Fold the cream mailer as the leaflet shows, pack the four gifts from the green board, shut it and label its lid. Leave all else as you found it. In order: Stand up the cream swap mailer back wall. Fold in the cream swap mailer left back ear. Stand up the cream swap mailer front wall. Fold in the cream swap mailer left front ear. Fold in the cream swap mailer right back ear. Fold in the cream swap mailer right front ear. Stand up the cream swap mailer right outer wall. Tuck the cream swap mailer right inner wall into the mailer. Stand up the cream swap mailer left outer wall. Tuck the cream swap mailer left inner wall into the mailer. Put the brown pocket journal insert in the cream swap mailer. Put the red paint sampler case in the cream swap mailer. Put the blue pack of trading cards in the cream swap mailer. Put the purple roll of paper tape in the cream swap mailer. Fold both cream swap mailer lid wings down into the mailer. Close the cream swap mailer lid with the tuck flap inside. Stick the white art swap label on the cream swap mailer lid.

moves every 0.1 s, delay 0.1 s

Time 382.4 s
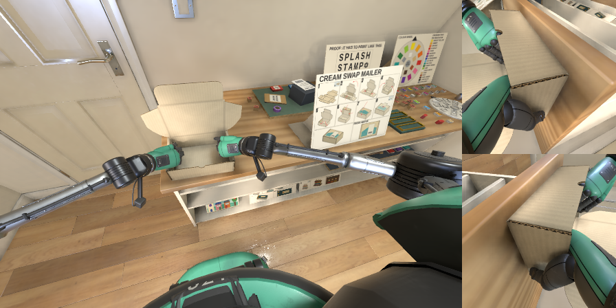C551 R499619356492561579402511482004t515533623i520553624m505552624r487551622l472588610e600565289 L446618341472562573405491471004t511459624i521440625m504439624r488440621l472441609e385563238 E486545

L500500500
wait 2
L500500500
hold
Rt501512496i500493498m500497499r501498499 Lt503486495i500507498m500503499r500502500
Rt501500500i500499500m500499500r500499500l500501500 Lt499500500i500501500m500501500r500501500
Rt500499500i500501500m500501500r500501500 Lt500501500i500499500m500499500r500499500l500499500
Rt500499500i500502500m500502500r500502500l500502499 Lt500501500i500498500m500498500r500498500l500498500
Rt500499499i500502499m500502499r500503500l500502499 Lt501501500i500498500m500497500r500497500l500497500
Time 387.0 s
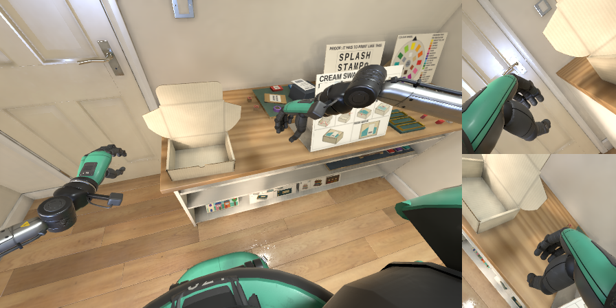C551 R546583339500600500443500582034t515522624i521571625m504572625r487572621l473574609e625531263 L410609328494576564508564424034t515478624i521429625m504428625r488428622l473426609e377552211 E486545

hold
L500500500
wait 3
R501499499
hold
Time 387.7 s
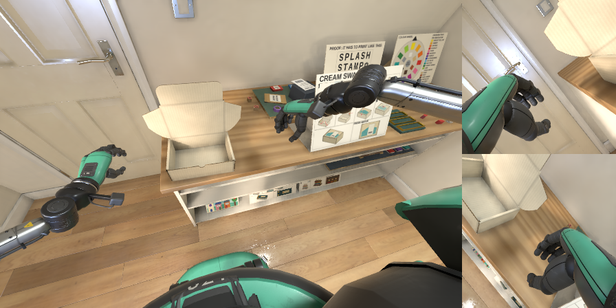C551 R546583339500600500443500582034t515522624i521571625m504572625r487572621l473574609e625531263 L410609328494577564507564424034t515478624i521429625m504428625r488428622l473426609e377552211 E486545

hold
hold
R500498500 L500498500
R500493500e500495500 L500493500e502498497
R500486500e500488500 L500485500501500500500e504495494
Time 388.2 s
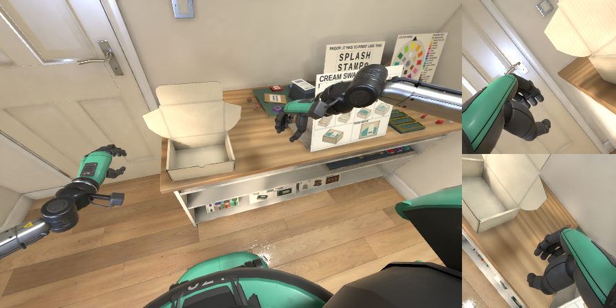C551 R546582339500600500443500582034t515522624i521571625m504572625r487572621l473574609e625530263 L410608328494577564508564424034t515478624i521429625m504428625r488428622l473426609e377552210 E486545

R500478500e500480500 L500478499e505490492
R501475498e500478499 L501474499e505486492
R500470499e500477499 L500470500e504484492
R500470500e500478500 L500472500e504484493
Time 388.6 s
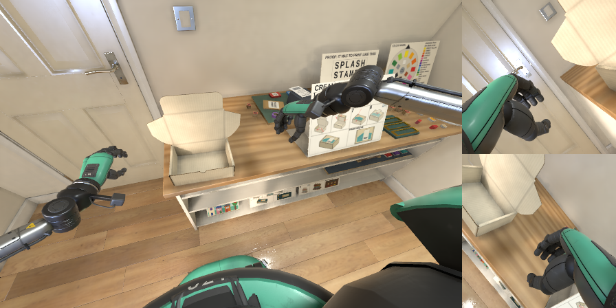C549 R546582342500600500443500582034t515522624i521571625m504572625r487572621l473574609e624531266 L409608331494576565508565424034t515478624i521429625m504428625r488428622l473426609e378555210 E486545

R500477500e499480500 L500477500e505486495
R500481500e500481500 L500480500e504487496
R500481500e499482500 L501481500e505488496
R500479500e499482500 L501480500e505488496
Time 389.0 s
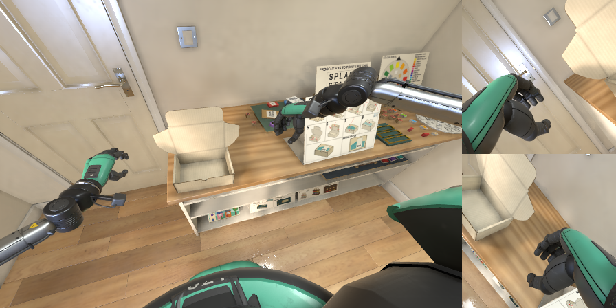C548 R545582344500600500443500582034t515522624i521571625m504572625r487572621l473574609e623533268 L408608334494576565508565424034t515478624i521429625m504428625r488428622l473426609e379559211 E486545

R500481500e499483500 L500482500e505488496
R500481500e499482500 L500481500e505488496
R500481500e499482500 L500480500e506488495
R500479500e499481500 L500478500e507489494
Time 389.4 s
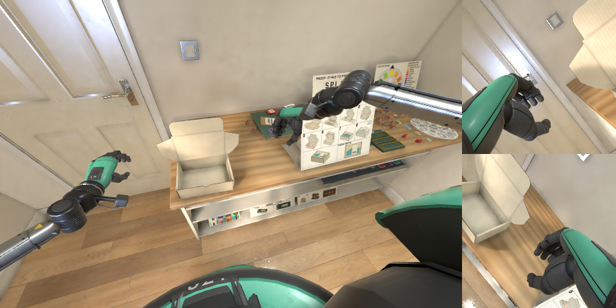C547 R544583347500600500443500582034t515522624i521571625m504572625r487572621l473574609e622535270 L408609336494576565508565424034t515478624i521429625m504428625r488428622l473426609e380563211 E486545

R500479500e499481501 L500478500e508490494
R500480501e499481501 L500481500e510493493
R500485500e499481501 L501486500e513498493
R500492500e499488500 L500492500e514505492
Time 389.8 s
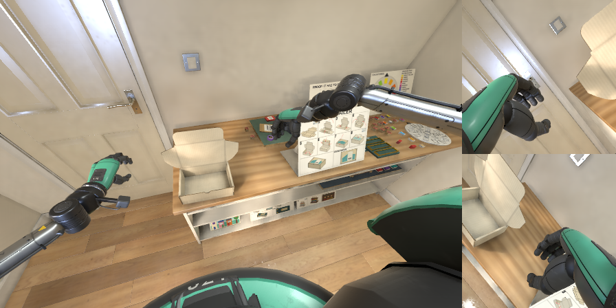C546 R544585349500600500443500582034t515522624i521571625m504572625r487572621l473574609e622537272 L407610338494576565508565424034t515478624i521429625m504428625r488428622l473426609e384570210 E486545

Re499496501 Le510509494
hold
hold
hold
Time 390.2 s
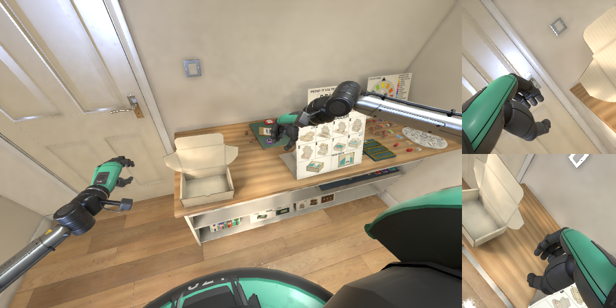C546 R544587349500600500443500582034t515522624i521571625m504572625r487572621l473574609e621539273 L407612338494576565508565424034t515478624i521429625m504428625r488428622l473426609e386575209 E486545

hold
hold
B499498503
B498495508
B496490514
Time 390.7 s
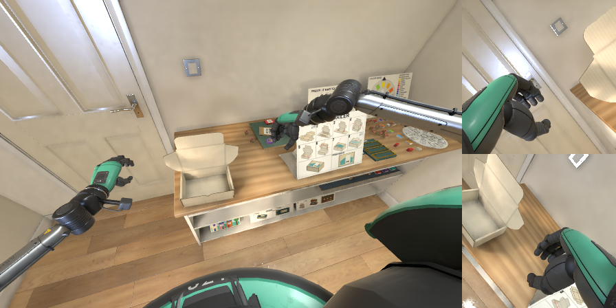C546 R544586349500600500443500582034t515522624i521571625m504572625r487572621l473574609e622539272 L407612338494576565508565424034t515478624i521429625m504428625r488428622l473426609e387575209 E486545

R502499500500500500500 B495486519
B493482525
B492479531
B490475536
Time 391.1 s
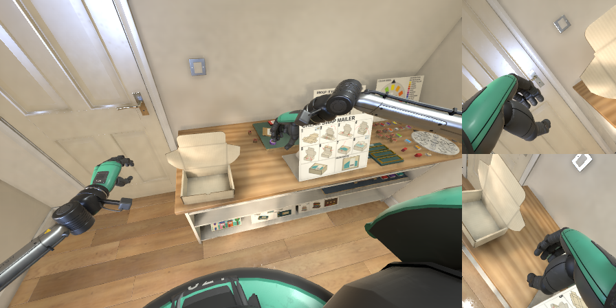C546 R544586349500600500443500582034t515522624i521571625m504572625r487572621l473574609e622539274 L407612338494576565508565424034t515478624i521429625m504428625r488428622l473426609e388575207 E486545

B490471541
B488467546
L502499500 B487464551
B486461555
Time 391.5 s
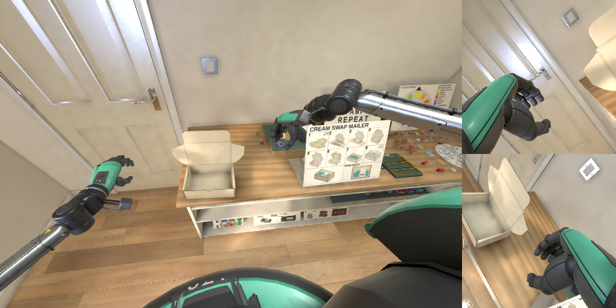C546 R544586349500600500443500582034t515522624i521571625m504572625r487572621l473574609e623539275 L407612338494576565508565424034t515478624i521429625m504428625r488428622l473426609e389575206 E486545

B486458559
B485456563
B484454566
R500500500 B484452568
